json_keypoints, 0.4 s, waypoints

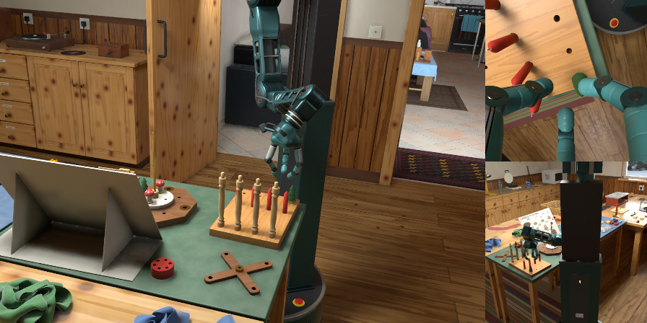R 107 355 908, 2 1 -100, -100 -6 -2, 32, tips 0 -24 153, 21 12 152, -21 12 152. Base. Camera 657 1611 1502, -29 -88 -38, -95 29 5
{"arm": {"points": [104.6, 353.6, 1027.7, 132.4, 356.6, 908.2, 80.9, 353.6, 907.2], "thumb": [0.0, -24.4, 152.5], "index": [20.6, 11.9, 152.2], "middle": [-20.8, 12.0, 152.3]}, "base": [0.0, 0.0, 0.000]}

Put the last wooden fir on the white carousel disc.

{"arm": {"points": [76.2, 365.0, 1007.5, 102.0, 367.7, 887.6, 50.4, 363.2, 887.5], "thumb": [0.0, -24.0, 152.0], "index": [20.6, 12.6, 152.3], "middle": [-20.6, 12.2, 152.0]}}
